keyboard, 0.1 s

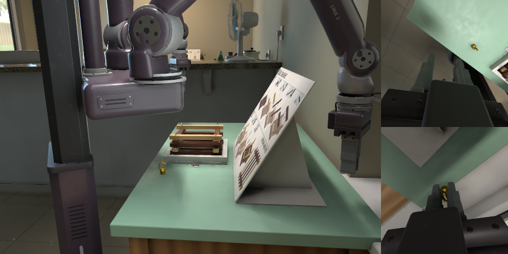R 332 254 634, 2 100 -1, 63 -1 78, 13. L -48 166 1292, -1 100 -1, 35 0 -94, 36. Base. Camera 338, -1 25 97, 100 2 0

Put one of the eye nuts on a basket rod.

R> d2 r23 x13
